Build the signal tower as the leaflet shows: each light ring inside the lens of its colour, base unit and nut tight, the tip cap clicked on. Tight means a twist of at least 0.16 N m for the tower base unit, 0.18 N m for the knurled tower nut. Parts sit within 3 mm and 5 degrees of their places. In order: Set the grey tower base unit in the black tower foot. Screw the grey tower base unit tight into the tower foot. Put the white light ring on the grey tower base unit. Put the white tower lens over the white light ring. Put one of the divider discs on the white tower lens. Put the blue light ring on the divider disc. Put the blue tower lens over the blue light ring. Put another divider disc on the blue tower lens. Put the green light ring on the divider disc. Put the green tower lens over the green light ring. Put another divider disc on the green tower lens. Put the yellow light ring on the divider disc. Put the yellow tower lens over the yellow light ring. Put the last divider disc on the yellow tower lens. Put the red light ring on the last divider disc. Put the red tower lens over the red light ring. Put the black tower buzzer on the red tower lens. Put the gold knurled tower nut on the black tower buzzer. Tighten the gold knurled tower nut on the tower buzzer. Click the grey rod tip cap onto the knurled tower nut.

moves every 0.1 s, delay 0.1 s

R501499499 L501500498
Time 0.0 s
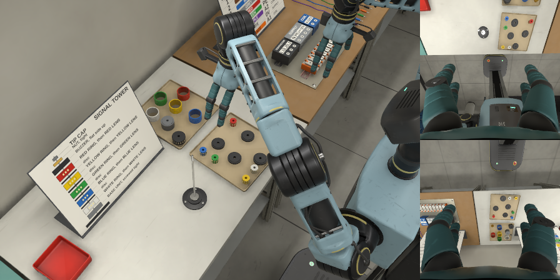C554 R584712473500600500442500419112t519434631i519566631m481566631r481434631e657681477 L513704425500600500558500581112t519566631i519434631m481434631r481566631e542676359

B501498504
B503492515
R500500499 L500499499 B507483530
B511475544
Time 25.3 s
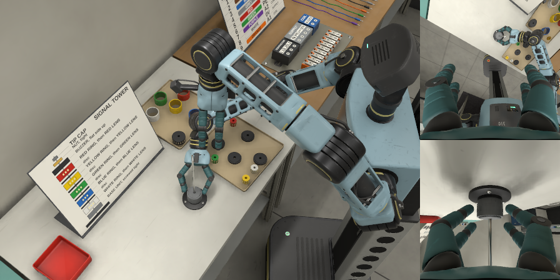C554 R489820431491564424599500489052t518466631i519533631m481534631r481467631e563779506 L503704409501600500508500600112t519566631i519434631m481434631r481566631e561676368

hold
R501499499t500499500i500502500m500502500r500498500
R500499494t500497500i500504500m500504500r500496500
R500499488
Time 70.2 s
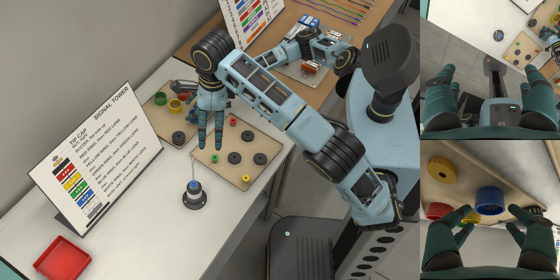C554 R485822513436577499502500400060t518462631i519538631m481538631r481462631e589764542 L503704409500600500508500600112t519566631i519434631m481434631r481566631e561676368

hold
hold
hold
Rt500512500i500488500m500488500r500512500
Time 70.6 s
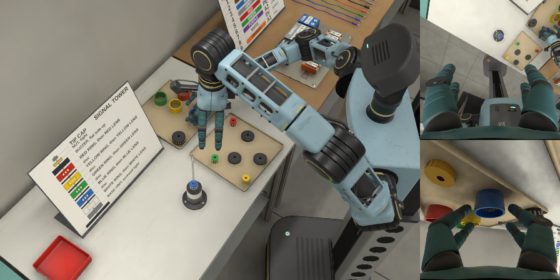C554 R485822513436577499502500400060t518462631i519538631m481538631r481462631e589764542 L502704409501600500508500600112t519566631i519434631m481434631r481566631e561676368

hold
Rt500504500i500496500m500496500r500504500
Rt500502499i500494499m500495499r500505499
Rt500503499i500493498m500496499r500504499
Rt500506499i500491498m500494499r500506499
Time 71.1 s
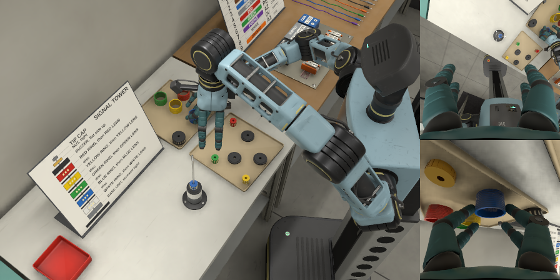C554 R485822513436577499502500400047t518469631i519532632m481528631r481472631e589764542 L503704409501600500508500600112t519566631i519434631m481434631r481566631e561676368

hold
R500497499
R500486499
R501471498499499500500
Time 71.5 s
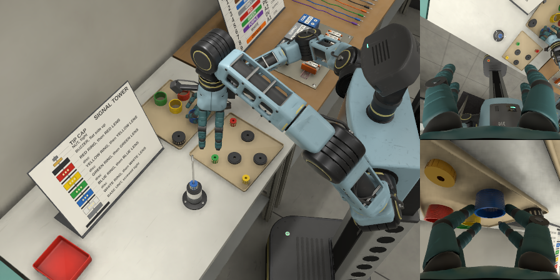C554 R485822513436577499502500400046t518469631i519531631m481524630r481476630e589764542 L503704409501600500508500600112t519566631i519434631m481434631r481566631e561676368

R501455493499497500500
R501444484499493500500
R501440466500485500500
R502441448500477500500
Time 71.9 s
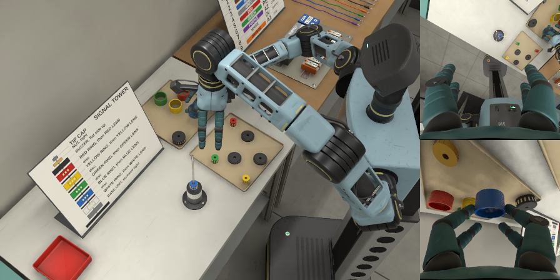C554 R485808511436577496506499400046t518469631i519531631m481523630r481477630e589759545 L503704409501600500508500600112t519566631i519434631m481434631r481566631e561676368

R502444434500470500500e478492495
R502445428500467500500
R503446426500466500500
R503445425500466501500
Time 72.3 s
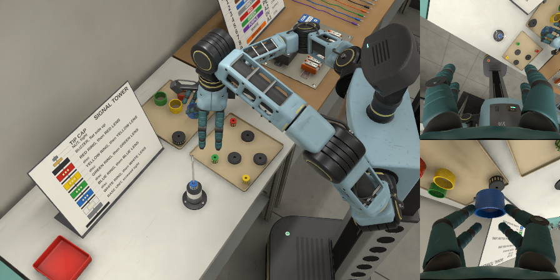C554 R485791491440577477535500406046t518469631i519531631m481523630r481477630e581757542 L503704409501600500508500600112t519566631i519434631m481434631r481566631e561676368

R503446425499465501500
R503445425499465500500
R504446425499465500500
R504446425500466500500
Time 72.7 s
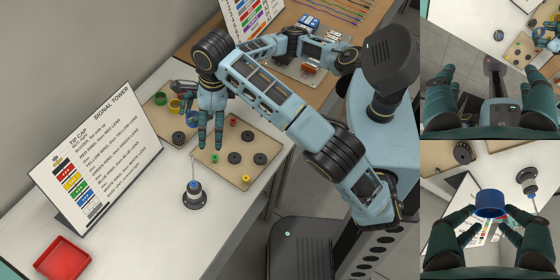C554 R485774467453577457567500426046t518469631i519531631m481523630r481477630e567756534 L503704409500600500508500600112t519566631i519434631m481434631r481566631e561676368

R504448426500467501500
R504452427500470501500
R504464432500477500500
R504477438500484500500
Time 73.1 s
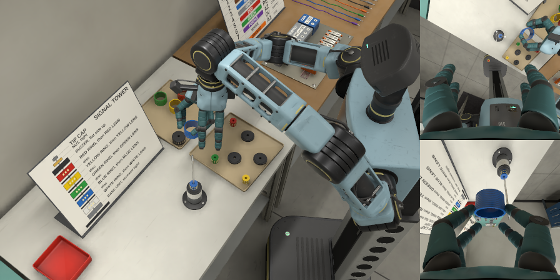C554 R486758443471577443589500454046t518469631i519531631m481523630r481477630e552750519 L502704409500600500508500600112t519566631i519434631m481434631r481566631e561676368

R503490448
R503497458
R502500473
R502500486499500501500
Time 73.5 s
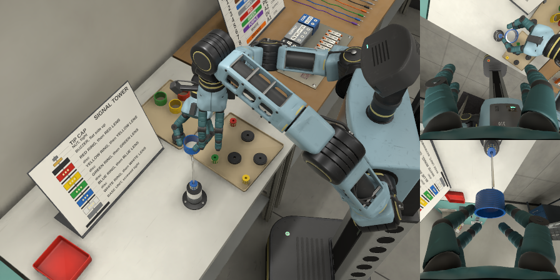C554 R487754427477577441593499464046t518469631i519531631m481523630r481477630e546747508 L502704409500600500508500600112t519566631i519434631m481434631r481566631e561676368

hold
hold
hold
hold
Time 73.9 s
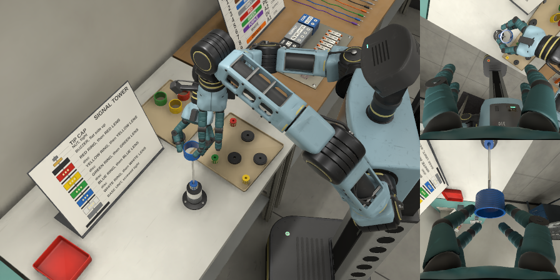C554 R487754425477576440593500464046t518469631i519531631m481523630r481477630e546747508 L502704409501600500508500600112t519566631i519434631m481434631r481566631e561676368

R501500500
hold
R501501501
hold
R501500501
hold
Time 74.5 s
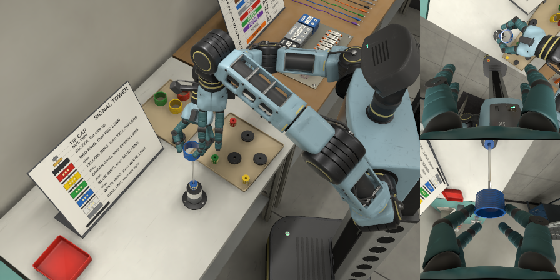C554 R487755425477576440593500464046t518469631i519531631m481523630r481477630e546747508 L502704409501600500508500600112t519566631i519434631m481434631r481566631e561676367

hold
R501503500
R502508501
R502514501
R502520501
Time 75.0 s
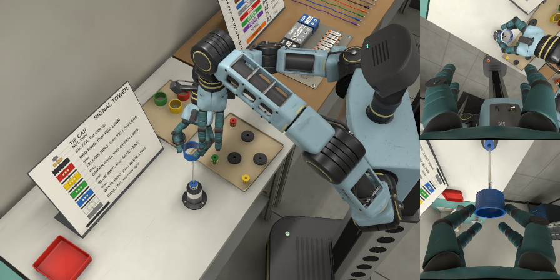C554 R487757425477576440593500464046t518469631i519531631m481523630r481477630e547748509 L502704409501600500508500600112t519566631i519434631m481434631r481566631e561676368

R501532500
R501545500
R501556499
R501562500
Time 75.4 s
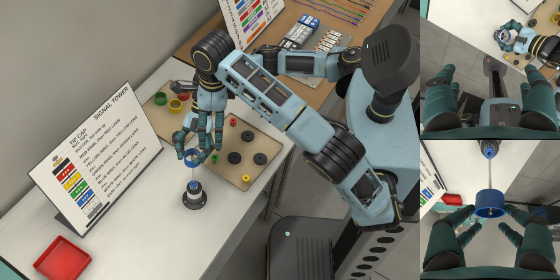C554 R487769425477576440593500464046t518469631i519531631m481523630r481477630e549754510 L502704409501600500508500600112t519566631i519434631m481434631r481566631e561676368

R502566500
R502566500
R502564500
R502559500
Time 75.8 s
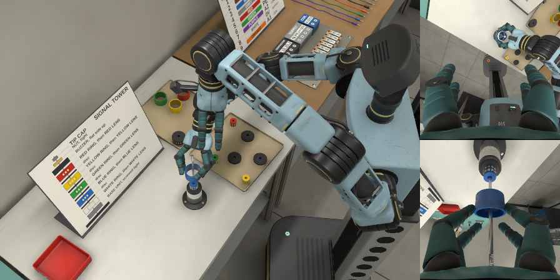C554 R487790425477576440593500464046t518469631i519531631m481523630r481477630e553763511 L502704409501600500508500600112t519566631i519434631m481434631r481566631e561676368

R502547500
R502533500
R501518500
hold
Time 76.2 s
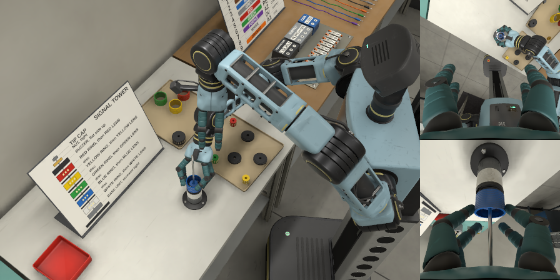C554 R487803425477576440593500464046t518469631i519531631m481523630r481477630e556768510 L502704409501600500508500600112t519566631i519434631m481434631r481566631e561676368

R501502500
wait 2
R501499500t500503500i500496500
Rt501500500i500501500
Rt500498500i500502500m500502500r500498500
R502499502t500496500i500504500m500505500r500495500
R506497511t500492500i500508500m500513501r500488501
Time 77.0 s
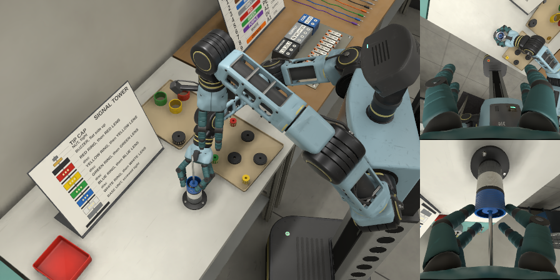C554 R487804425477576440593500464049t519468631i519533631m481524630r481476630e556768510 L502704409501600500508500600112t519566631i519434631m481434631r481566631e561676368

R510495522t500494500i500506500r500488501
R516494535t500498500i500502500
R521495544500499500500m500505500r500495500
R529498552500496500500
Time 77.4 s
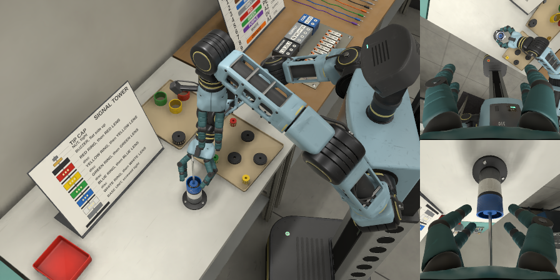C554 R490803432476576440593500463060t518462631i519538631m481535631r481464631e561768519 L502704409501600500508500600112t519566631i519434631m481434631r481566631e561676368

R536502558500493500500
R543507562500489499500
R548510565500487499500
R551511566500486499500
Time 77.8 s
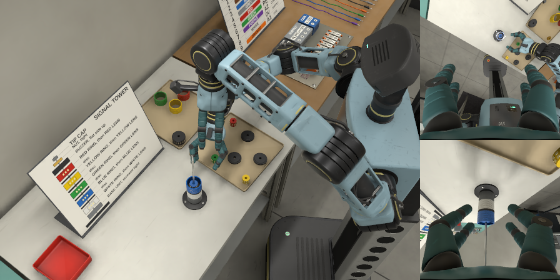C554 R502803451481576438595500470059t518463631i519538631m481537631r481463631e574766534 L503704409501600500508500600112t519566631i519434631m481434631r481566631e561676368

R552512566500486500500
R552512566500486500500
R552512566500486499500
R551511565500486499500
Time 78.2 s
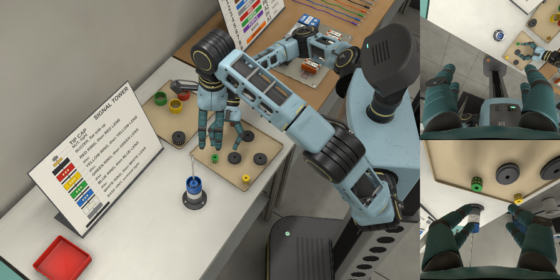C554 R518807472489576436599501484059t518463631i519538631m481538631r481463631e592757546 L503704409501600500508500600112t519566631i519434631m481434631r481566631e561676368

R549511562500486499500
R541509552500488499500
R532506540500491500500
R520503524
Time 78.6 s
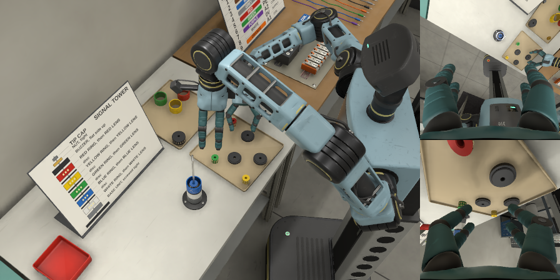C554 R533811491499576435600500498059t518463631i519538631m481537631r481463631e603746552 L503704409501600500508500600112t519566631i519434631m481434631r481566631e561676368

R510501511501497500500
hold
hold
hold
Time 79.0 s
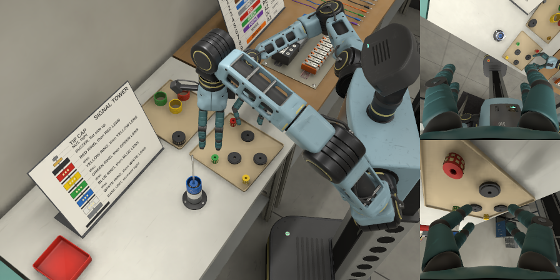C554 R536811495501577436600500502059t518463631i519538631m481537631r481463631e605743552 L503704409501600500508500600112t519566631i519434631m481434631r481566631e561676368

hold
hold
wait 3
R501509491
R501518484
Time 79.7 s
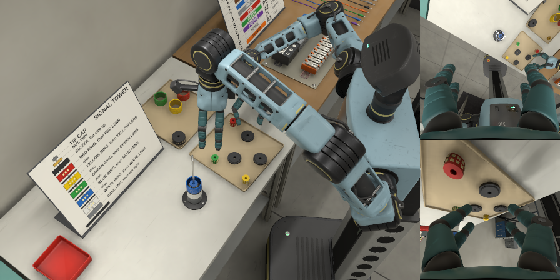C554 R536812495501577436600500502059t518463631i519538631m481537631r481463631e605744552 L503704409501600500508500600112t519566631i519434631m481434631r481566631e561676368

R501527480
R501529483500500500500
R501528488
R502524492
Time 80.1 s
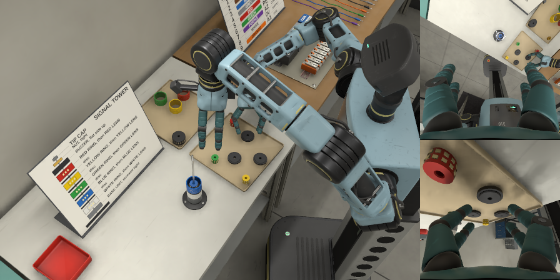C554 R536821490502576436600500502059t518463631i519538631m481537631r481463631e602751550 L502704409501600500508500600112t519566631i519434631m481434631r481566631e561676368

R502516496
hold
R501503499
hold
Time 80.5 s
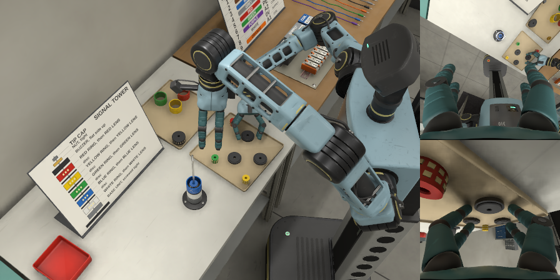C554 R537825489501576436600500502059t518463631i519538631m481537631r481463631e602753550 L503704409500600500508500600112t519566631i519434631m481434631r481566631e561676368

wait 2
Rt500512500i500488500m500488500r500512500
R500499499t500503500i500496500m500496500r500504500
Rt500504499i500492499m500494499r500506499
Rt500504499i500491499m500494499r500506499
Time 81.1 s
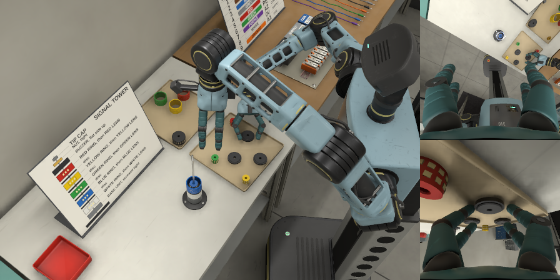C554 R537825489501577436600500502050t518468631i519534632m481532631r481468631e602753550 L503704409500600500508500600112t519566631i519434631m481434631r481566631e561676368

hold
Rt500504500
Rt500504500i500493499m500496500r500504500
R501498499t500505500
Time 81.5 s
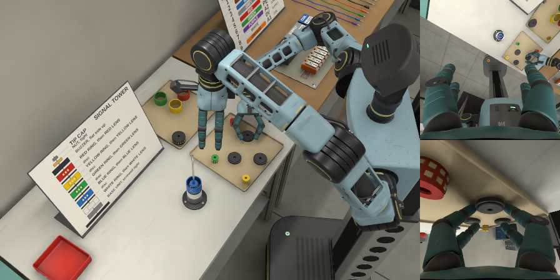C554 R536825489501577436600500502045t518470631i519531631m481526630r481474630e602753550 L503704409501600500508500600112t519566631i519434631m481434631r481566631e561676368

R501487499i500493499
R501473498
R498457495
R493446489
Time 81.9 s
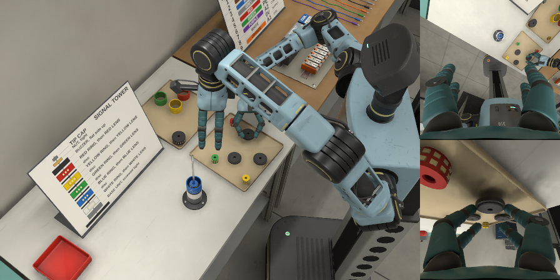C554 R536819489501577436600500502045t518470631i519531631m481524630r481476630e602750551 L502704409501600500508500600112t519566631i519434631m481434631r481566631e561676368

R484442476500501500500
R474442463500502500500
R466444453499503500500
R462445448499504500500
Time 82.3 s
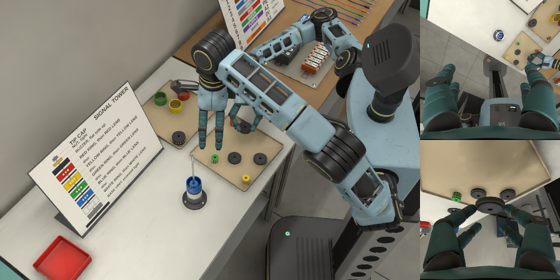C554 R529800479500577436600500500045t518470631i519531631m481524630r481476630e597751549 L503704409500600500508500600112t519566631i519434631m481434631r481566631e561676368

R461445446499504500500
R461445445500504500500e439513471
R462445444500504500500
R461445444500504501500
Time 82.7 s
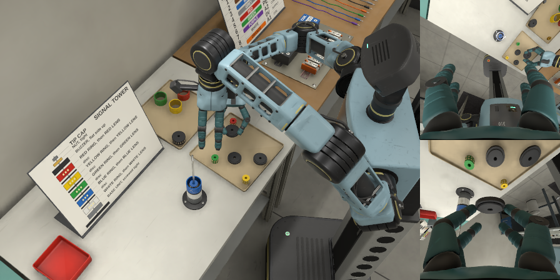C554 R516783463498577436600499496045t518470631i519531631m481524630r481476630e578757541 L502704409500600500508500600112t519566631i519434631m481434631r481566631e561676368

R461446444500504501500
R461446445500504501500
R462448445499504501500
R463453446499504501500
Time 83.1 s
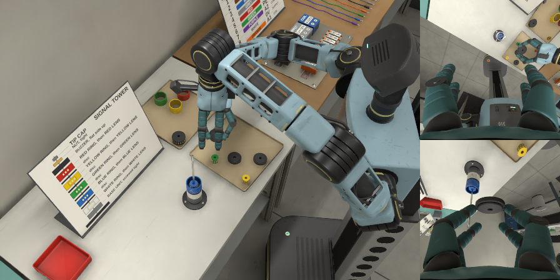C554 R503766445495577436600499492045t518470631i519531631m481524630r481476630e559753527 L502704409500600500508500600112t519566631i519434631m481434631r481566631e561676368

R465465449
R468479453
R472491460500502501500
R478498468
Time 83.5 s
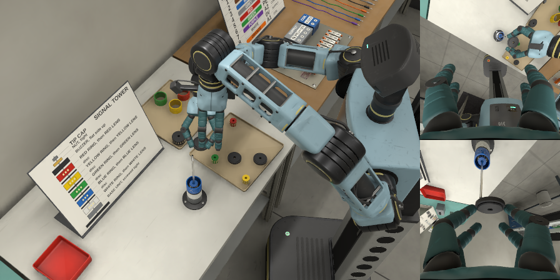C554 R492757430494577436599499490045t518470631i519531631m481524630r481476630e547746511 L502704409500600500508500600112t519566631i519434631m481434631r481566631e561676368

R486501480
R493502490
hold
hold
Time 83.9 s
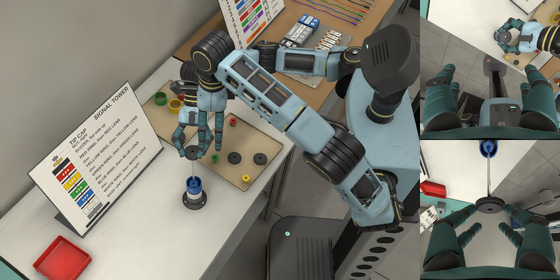C554 R488757424493577436599499489045t518470631i519531631m481524630r481476630e545745506 L502704409501600500508500600112t519566631i519434631m481434631r481566631e561676367

hold
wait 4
R501499501
hold
hold
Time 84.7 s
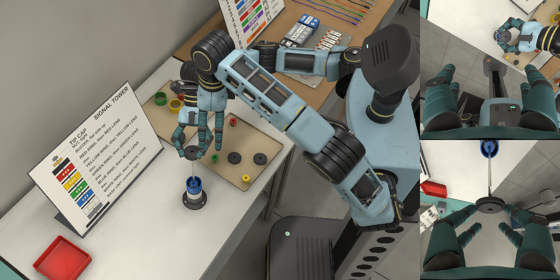C554 R488758425493577436599500489045t518470631i519531631m481524630r481476630e545745506 L502704409501600500508500600112t519566631i519434631m481434631r481566631e561676367

R501504500
R501509500
R501517500
R501524500
R502538500
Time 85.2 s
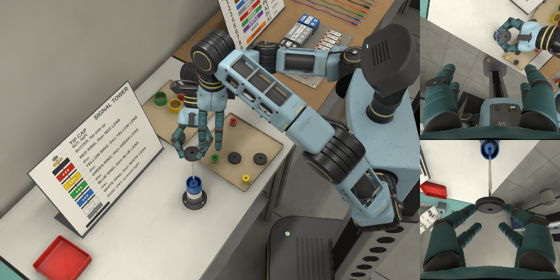C554 R488761425493577436599500489045t518470631i519531631m481524630r481476630e546747507 L502704409501600500508500600112t519566631i519434631m481434631r481566631e561676367

R502551500
R502562500
R501567500
R501566500
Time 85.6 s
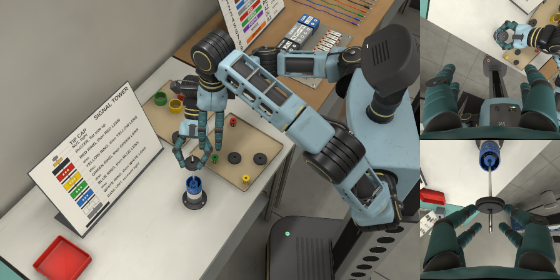C554 R488777425493577436599500489045t518470631i519531631m481524630r481476630e549756508 L502704409501600500508500600112t519566631i519434631m481434631r481566631e561676367

R501563500
R502550500
R502536500
R501519500
